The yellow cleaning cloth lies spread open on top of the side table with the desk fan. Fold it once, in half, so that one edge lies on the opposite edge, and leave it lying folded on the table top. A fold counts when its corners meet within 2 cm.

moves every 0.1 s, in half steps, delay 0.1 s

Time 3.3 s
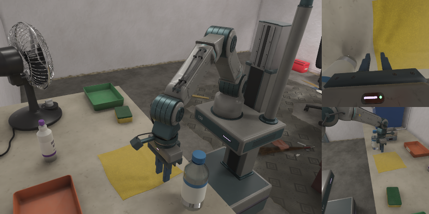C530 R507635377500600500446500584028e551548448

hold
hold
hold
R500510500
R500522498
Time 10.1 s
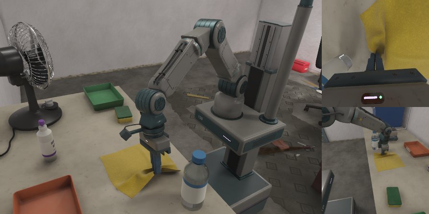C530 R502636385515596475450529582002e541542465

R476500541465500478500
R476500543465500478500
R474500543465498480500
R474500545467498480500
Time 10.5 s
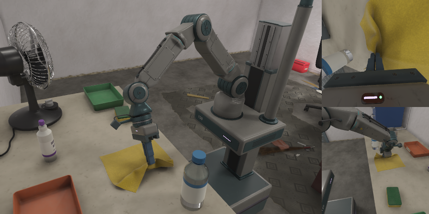C530 R497636393529583453456555571002e530543480

R472502545475500483500
R474500545483500489500
R476500543492500494500
R476500543
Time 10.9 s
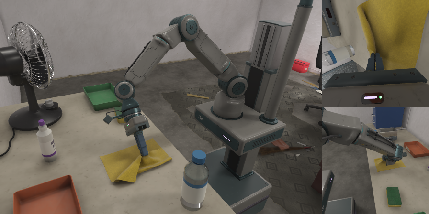C530 R491636403537571440462570561002e523546490

R476502541
R476502539
R478504535
R480506533
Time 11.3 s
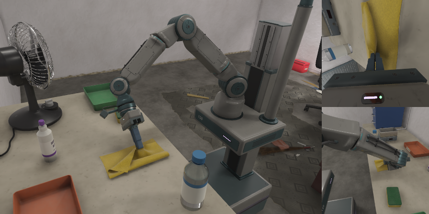C530 R486636411537571440463571560002e522546494

R485506529
R487506523
R493504512
hold
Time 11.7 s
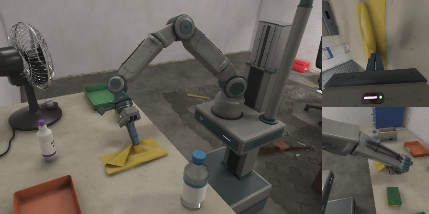C530 R483637417537571440463571560002e521547497

hold
hold
R500500500500500500511
hold
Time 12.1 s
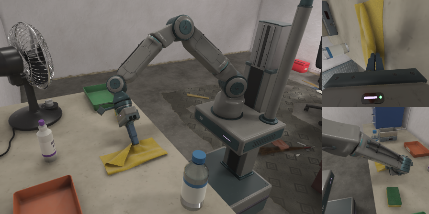C530 R483637417537571440463571560010e521547497

hold
hold
R500498502500500500507
R496492506502500502500
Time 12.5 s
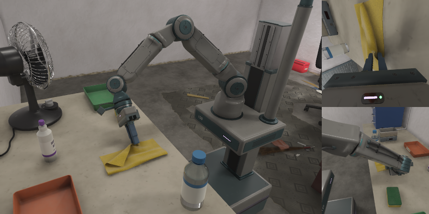C530 R483637417537571440463571560020e521547497

R493482512504500504500
R489470519508500506500
R485460525510500505500
R483444527514500509500
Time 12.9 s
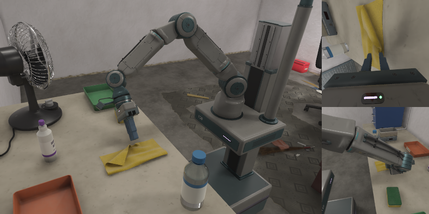C530 R481632421534575444461566564020e524543497

R485432527519500511500
R489430521519500511500
R491436516514500509500
R493450512512500507500
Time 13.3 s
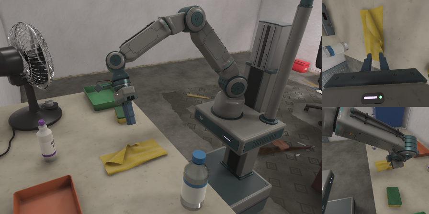C530 R478618425528584453456555571020e532536495

R494462508510500505500
R496480504
hold
R500500502
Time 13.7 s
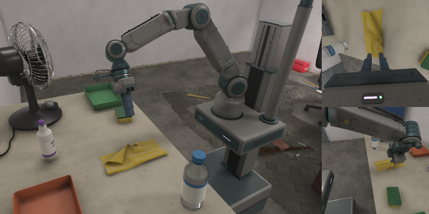C530 R477612427526587457455550574020e535535494

hold
R502502496500500500480
R503510484506500504500
R504522466512500507500
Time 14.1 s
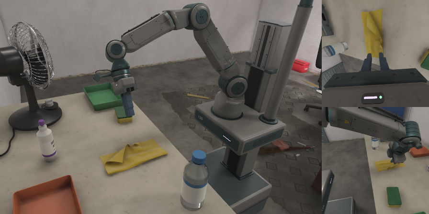C530 R477613426525587459455549575000e535535493

R507532446517500511500
R509540433521500513500
R510546423527500517500
R512552417529500519500
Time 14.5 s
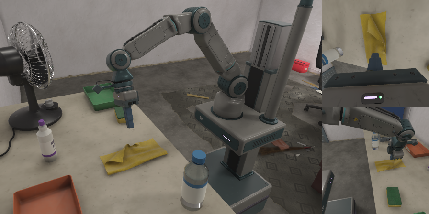C530 R479622412517595473451532581000e535538481

R510556417529500519500
R508556425527500519500
R503556448525500517500
R501554472519500513500
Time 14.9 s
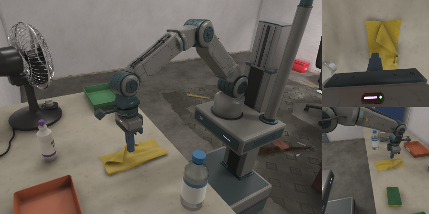C530 R481633397505600493448509585000e536547463

R495544490512500509500
R494532500508500506500
R488516505
R476506509
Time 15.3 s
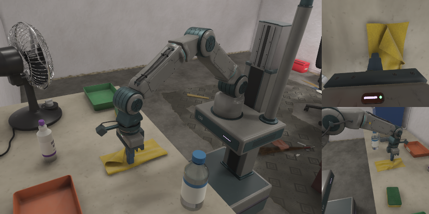C530 R479641396500600500447501585000e535551458

R467500512
R463500514
R461500514
R459498514
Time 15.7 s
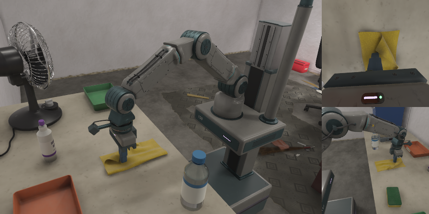C530 R472641399501600499447501585000e531555459

R459498514
R459498514
R461492514
R463484512
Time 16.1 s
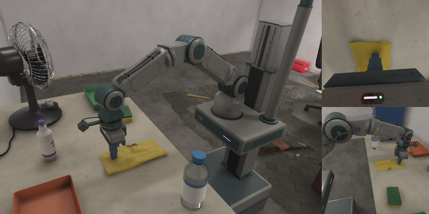C530 R463640402501600499447501585000e527559459

R465478512
R468474510500500500520
R478466507496500498500
R492456502490500495500
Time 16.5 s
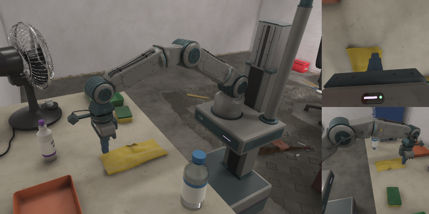C530 R457634404501600498447502585020e524562460

R503444510484500491500
R511438523477500487500
R530442543473500483500
R545452560471500481500
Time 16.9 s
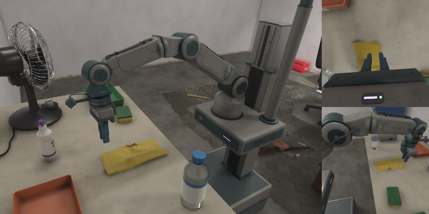C530 R459623408510598483449520583020e524553471

R554462569471500481500
R554470569473500481500
R547476560477500485500
R540480548481500487500
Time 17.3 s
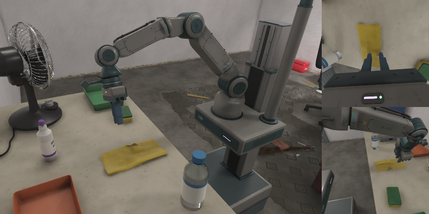C530 R470616422521591465452541578020e530540489

R530486537485500489500
R519490525490498493500
R511496513
R504498504498500498500
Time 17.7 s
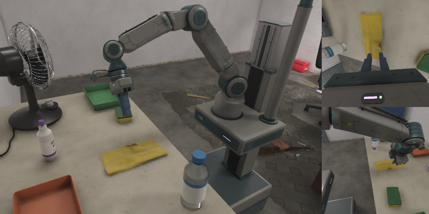C530 R475613428526587457454550574020e533536495

hold
hold
hold
hold
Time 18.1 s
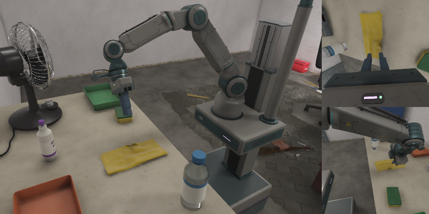C530 R475613428526586457455550574020e533536495

hold
hold
hold
hold
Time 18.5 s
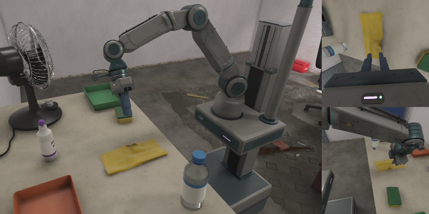C530 R475613428526586457455550574020e533536495

hold
hold
hold
hold
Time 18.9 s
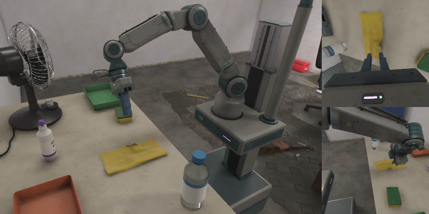C530 R475613428526586457455550574020e533536495

done
